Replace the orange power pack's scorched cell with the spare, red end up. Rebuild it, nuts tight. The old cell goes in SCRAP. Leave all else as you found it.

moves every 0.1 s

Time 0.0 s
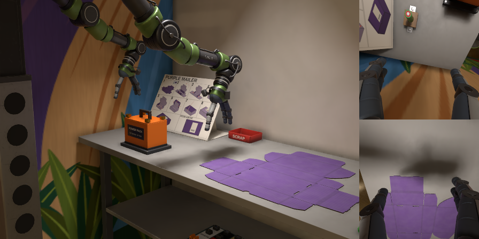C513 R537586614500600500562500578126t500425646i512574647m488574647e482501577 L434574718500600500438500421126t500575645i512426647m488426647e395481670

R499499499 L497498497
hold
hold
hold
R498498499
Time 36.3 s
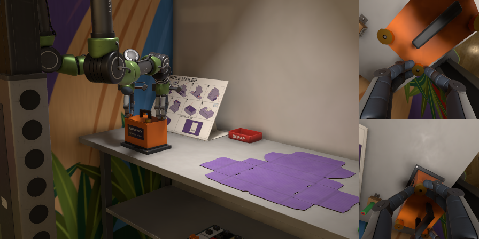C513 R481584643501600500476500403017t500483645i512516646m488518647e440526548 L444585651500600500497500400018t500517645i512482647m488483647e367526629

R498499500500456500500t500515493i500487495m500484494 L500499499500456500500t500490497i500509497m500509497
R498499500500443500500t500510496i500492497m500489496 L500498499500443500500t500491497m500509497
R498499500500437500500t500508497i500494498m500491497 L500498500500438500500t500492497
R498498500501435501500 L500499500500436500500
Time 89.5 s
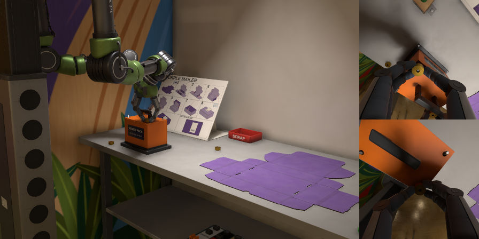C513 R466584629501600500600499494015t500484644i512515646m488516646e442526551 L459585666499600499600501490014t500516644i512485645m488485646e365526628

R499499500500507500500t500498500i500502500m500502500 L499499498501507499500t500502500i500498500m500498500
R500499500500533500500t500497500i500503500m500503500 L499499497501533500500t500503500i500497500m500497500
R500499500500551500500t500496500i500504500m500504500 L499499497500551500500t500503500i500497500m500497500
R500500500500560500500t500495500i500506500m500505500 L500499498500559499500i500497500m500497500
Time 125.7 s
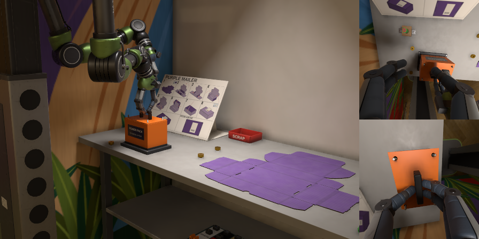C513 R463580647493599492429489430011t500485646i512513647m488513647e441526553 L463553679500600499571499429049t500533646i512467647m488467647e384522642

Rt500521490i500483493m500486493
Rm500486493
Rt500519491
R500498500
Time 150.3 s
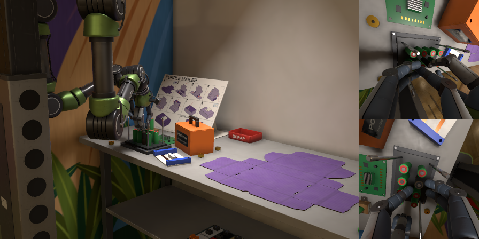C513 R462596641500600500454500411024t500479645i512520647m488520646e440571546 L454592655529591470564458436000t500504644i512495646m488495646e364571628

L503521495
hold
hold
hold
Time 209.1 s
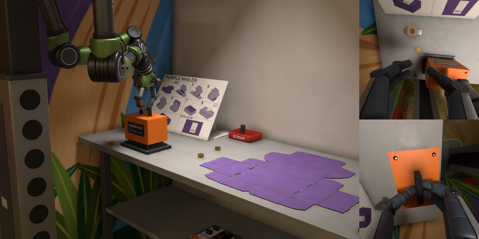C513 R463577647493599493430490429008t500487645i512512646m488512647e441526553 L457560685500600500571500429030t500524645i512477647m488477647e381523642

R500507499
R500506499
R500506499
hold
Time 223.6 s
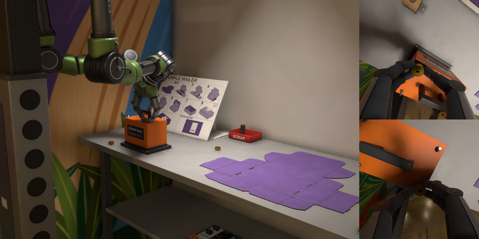C513 R466584629501600500593499462015t500483645i512515646m488516646e439526547 L459585665499600501591501459015t500515644i512483646m488484645e368526629

R499499500501564500500t500510496 L500498498499564499500t500491497
R499499500501564500500 L500498499499564499500
R499498500501562500500t500508497i500494498m500492498 L500498499499563500500t500492497i500508497
R499498500502548500500t500503499i500497499m500497499 L500498499499549500500t500497499i500503499m500503499
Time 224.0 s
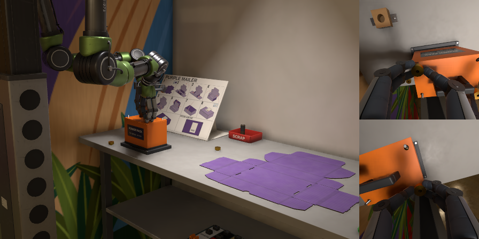C513 R466584629501600499547499412015t500483644i512514646m488516646e435525537 L459585665500600501544501410014t500515644i512483646m488484645e377525635

R499498500502529500500t500499500i500501500m500501500 Lt500501500i500499500m500499500
R499499499501499500500t500498500i500502500m500502500 L500498499500499500500t500502500i500498500m500498500
R498499499501471500500t500497500i500503500m500503500 L500499499500471500500t500504500i500497500m500498500
R498500499500451500500t500496500i500504500m500504500 L500500499500451500500t500505500i500497500m500497500
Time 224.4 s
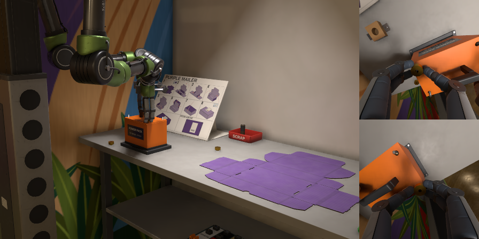C513 R466584629500600500530500405019t500481645i512517646m488518647e434525535 L459584665500600500527500404019t500517644i512481646m488481646e379524636

R498499499500441500500t500495500i500506500m500505500 L500500500500441500500i500497500
R499499500500438500500 L499499500500437499500t500502500
R499499500500437500500t500501501i500498500m500497500 L500499500500436499500t500500501i500502500m500501501
R499499499500436501500t500503501i500496500m500495500 L500499500500436499500t500498501i500505500m500503501
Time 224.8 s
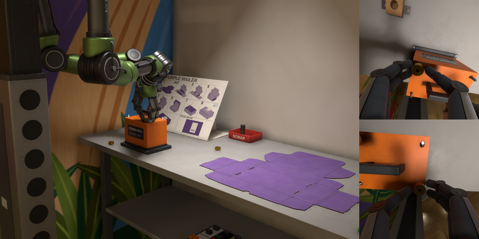C513 R466584629501600500584499446028t500477645i512521646m488522647e438526544 L459584665499600501583501444025t500521644i512478646m488479646e371526631

R499499499500437501500t500504500m500495500 L500499500500438498500m500504500
R499499499500451501500t500505500i500497500m500497500 L500498500500452498500i500501500m500501500
Rt500504499i500497499m500497499 L501498499t500496499i500503499m500504499
R499499499500501501500t500510496i500492497m500492497 L500499498500501499500t500489496i500509497m500509497
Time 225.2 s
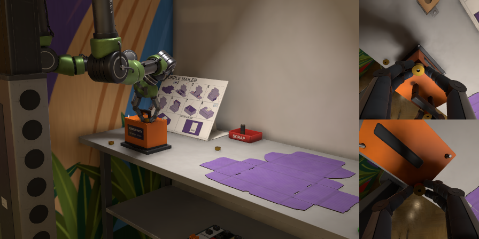C513 R466584629501600501600499497019t500481646i512517646m488517647e442526552 L459584665499600500600501494020t500519645i512482647m488482647e364526627

R499499500500529500500t500516493i500488496m500487495 L499499498501529500500t500484494i500513496m500513496
R500499500500549500500t500517493i500488496m500486495 L499499498501549500500t500486494m500510496
R500499500500559500500i500489496m500485495 L499499498500559500500t500489496i500510497m500506498
R500498500500562501500 L499499498499563500500t500490497i500509497
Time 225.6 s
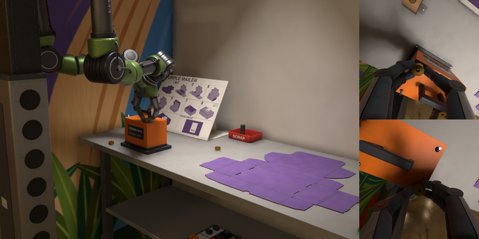C513 R466584629501600500595499470014t500483644i512514645m488516646e439526547 L459585665499600501594501467014t500516644i512484646m488486645e368526629

R500498500501564501500m500486495 L500499498499564500500t500491497m500505499
R500498500501564500500t500515494i500491497m500487495 L500499498499564500500i500509497
R500498500502563500500t500512495i500492497m500489496 L500499498499563499500t500493498i500507498m500504499
R499498500502549500500t500505498i500497499m500495498 L500499498499549500500t500497499i500503499m500502499
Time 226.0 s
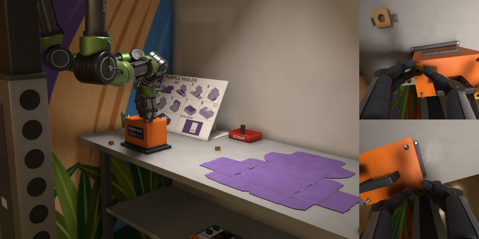C513 R466584629500600499555499416014t500483644i512514645m488516646e435525537 L459585665499600501552501414014t500516644i512483646m488485646e377525635

Rt500499500i500501500m500501500 Lt500501500i500500499m500500499
R499499500501499500500t500498500i500502500m500502500 L501499499499499500500t500502500i500499500m500499500
R499499499500471500500t500497500i500502500m500502500 L501499500500471500500t500504500i500498500m500498500
R498500499500451499500t500496500i500503500m500503500 L501500500500451500500t500505500i500497500m500498500
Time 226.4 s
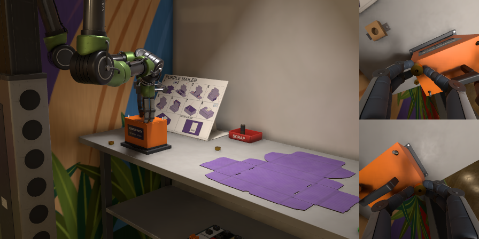C513 R466584629500600500535500406020t500481644i512517646m488518647e434525535 L459584665500600500531500405019t500518644i512481647m488482646e380524637

R498499499500441500500t500496500i500503500m500503500 L500500500500441499500t500505501i500496500m500496500
R498499500501437500500 L500500500500437499500t500504501m500495500
R499499499500436501500t500500501i500499501m500497500 L499499500500436499500t500500501i500503500m500502500
R499499499500436501500t500502501i500497501m500495500 L500498500500436499500t500496500i500505500m500504500
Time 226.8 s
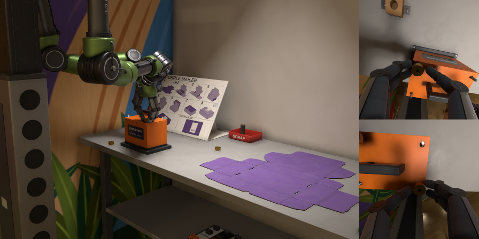C513 R466584629501600500584499446025t500477645i512519646m488520647e438526544 L459585665499600501583501444027t500522645i512478647m488478646e371526631

R499499499500437501500t500503501 L500498499500438498500i500505500
R499499499500451501500t500504500 L501498499501452498500t500499500i500501500m500501500
Rt500502500i500498500 L501499499501471498500t500494498i500505498m500504499
R499499499499501501500t500506498i500494498m500495498 L500499499500501499500t500488495i500510496m500509497
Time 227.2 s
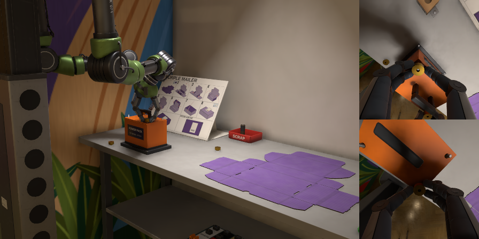C513 R466584628500600501600500500019t500481645i512517647m488516647e442526552 L459584665500600500600500496019t500518645i512482647m488482646e364526627

R499499500500529500500t500511495i500490496m500490496 L499499498500529500500t500489496i500509497m500508497
R499499500500549500500t500510496m500491497 L499499498500549500500t500492497m500506498
R499499500500559500500i500491497 L499499498500559500500t500490496i500510497m500506498
R500498500501563500500t500510496i500491497m500491497 L500498498500562499500
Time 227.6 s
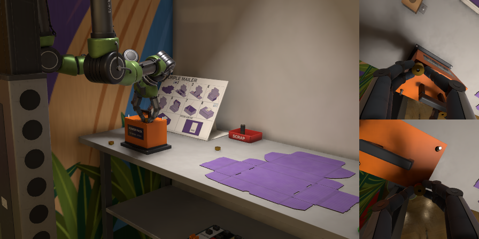C513 R466584629501600500593499462014t500483644i512514646m488514646e439526547 L459585665499600501591501459015t500516644i512483646m488485645e368526629

R500498500501564500500t500511496 L500498499499564499500m500506498
R500498500501564500500t500512496i500490497m500490497 L500498499499564499500i500511497
R500498500501563500500 L500498499499563500500t500488496i500513496m500508498
R500498501502548500500t500511496i500491497m500491497 L500498499499549500500t500487495i500514495m500510497
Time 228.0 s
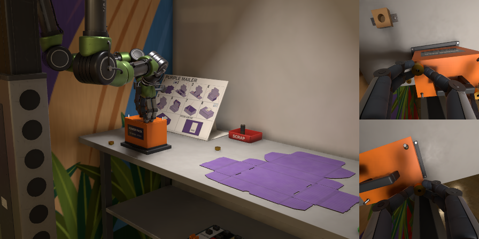C513 R466584629501600499547499412014t500483644i512514646m488514646e434525537 L459585665500600501545501411015t500516644i512482646m488485646e377525635

R499498501502529500500t500509497i500493497m500493497 Lt500485494i500516494m500511496
R499498501502513500500t500506498i500495498m500495498 Lt500486494
Rt500504499i500496499m500496499 L501498499500505500500t500487495i500515494
R499499500i500495498m500495498 Lt500488495m500510496
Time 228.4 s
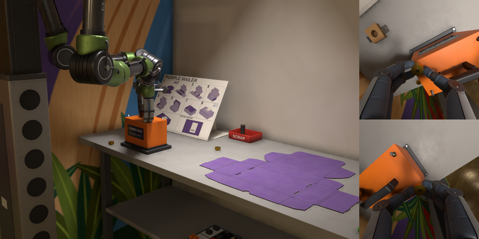C513 R466584629500600500523500403015t500483644i512515647m488515646e433525533 L459585665500600500520500402014t500515644i512482646m488485646e381524637

Ri500494498m500494498
Ri500494498m500494498 Lt500490496i500512496m500508497
R500499500500500500500t500502499i500498499m500498499 L502499498500500500500t500496499i500505499m500503499
Rt500499500i500501500m500501500 L502499498500499500500t500501500i500499500m500499500
R499499499500485500500t500498500i500502500m500502500 L502499499500485500500t500502500i500498500m500499500
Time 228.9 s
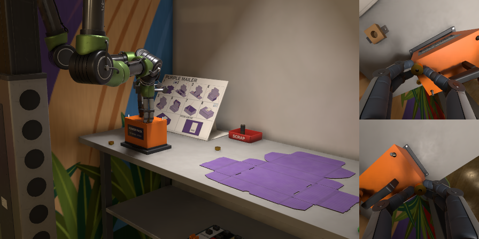C513 R466584629500600500523500403018t500482645i512517647m488517647e433525533 L459584665500600500520500402018t500516644i512480647m488483646e381524637

R499499499500466500500t500497500i500503500m500503500 L502499499500466500500t500503500i500498500m500498500
R499500499500449500500t500496500i500504500m500504500 L501500500500449500500t500504500i500497500m500498500
R499500499500441500500t500495500i500506500m500506500 L501499500500441499500m500498500
R499499499500437500500 L500499500500437499500m500499499
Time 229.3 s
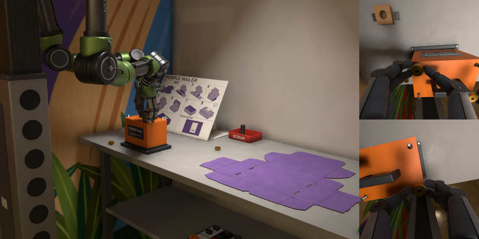C513 R466584629501600500568499427027t500477645i512522647m488521647e435526539 L459585665499600500565501424024t500520644i512477647m488480646e375525634

R498499499500436501500t500501501i500496500m500497500 L500499500500436499500t500500501i500504499m500502500
R498499499500436501500t500503501m500495500 L500499500500436499500t500498501i500506499m500504500
R498499499500437501500t500504501i500494500m500495500 L500499499500438498500i500506500
R498499499500451501500t500505500m500496500 L501499499501452498500t500499500i500501500m500501500
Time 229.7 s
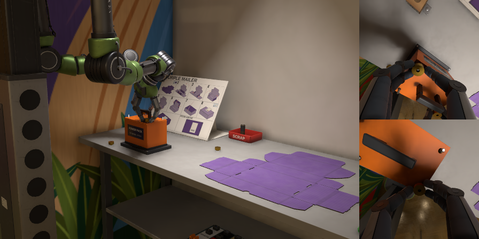C513 R466584628501600501599499486020t500480646i512517647m488518647e441526549 L459585665499600500598501483019t500519645i512482647m488483646e367526629

R499499499t500505499i500496499m500496499 Lt500494498i500505499m500505499
R499499499499501501500t500510496i500491497m500492497 L500499498500501499500t500488495i500510496m500509497
R500499500500529500500t500511495i500489496m500491496 L499499498500529500500t500483493i500515495m500514495
R500499500500549500500t500508497i500491497m500493498 L499499498500549500500t500486494i500513495m500512495
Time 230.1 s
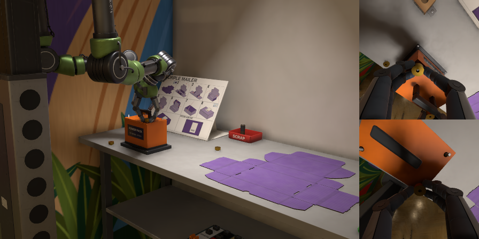C513 R466584629501600500599500485016t500482645i512515647m488516646e442526551 L459585665500600501598501482014t500515644i512483646m488486646e365526628

R500499500500559500500t500508497m500492498 L500498497500559500500t500489496i500510496m500508497
R500498500500563500500t500509497 L500498498500563500500t500491497i500508497m500506498
R499498500501564500500 L500498498499564500500t500492497
R500498500501564500500 L500498498499564500500
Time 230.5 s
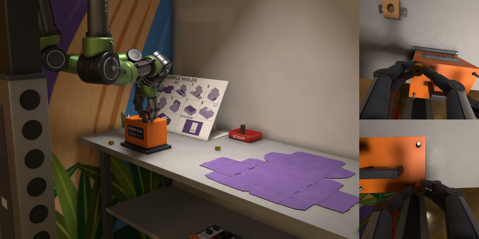C513 R466584629501600499568499427016t500482645i512515647m488516647e437526542 L459585665499600501566502425014t500515644i512483646m488485646e373525632

R500499500502563500500t500507498i500494498m500494498 L500498498499563500500m500506498
R500499500502549500500t500503499i500497499m500498499 L500498498499549500500t500497499i500503499m500503499
Rt500499500i500501500m500501500 Lt500501500i500499500m500500499
R499498500501499500500t500498500i500502500m500502500 L501499499499499500500t500502500i500498500m500499500
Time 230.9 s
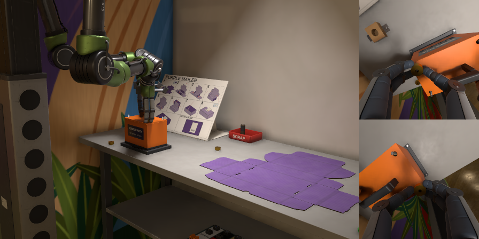C513 R466584629500600500527500404018t500481645i512516647m488517647e433525534 L459585665500600501524501403016t500515644i512481646m488483646e381524637

R498499499500471500500t500497500i500503500m500502500 L501499500500471500500t500504500i500498500m500498500
R498499499500451500500t500496500i500504500m500503500 L501499500500451500500t500505501i500497500m500497500
R498500499500441500500t500495500i500506500m500506500 L500499500500441499500t500504500
R499499500501437500500t500497500m500505500 L500499500500437499500t500502500
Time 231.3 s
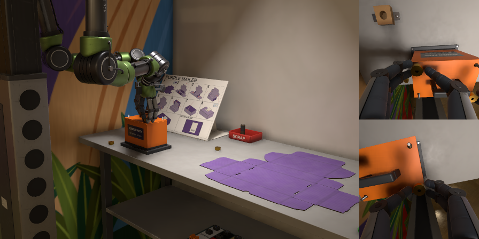C513 R466584629501600500568499426028t500476645i512521647m488522647e435526539 L460585665499600501565501424025t500520644i512478647m488479646e376525634

R499499499501436501500t500502501i500497500m500496500 L499499500500437499500t500500501i500503500m500502500
R499499499500436501500t500504501i500494500 L500499500500436499500t500498501i500505500m500504500
R499499499500437501500t500505500 L500499499500438498500i500505500m500504500
R498499499499451501500t500503499i500498499m500498499 L501499499500451498500t500500501i500501500m500501500
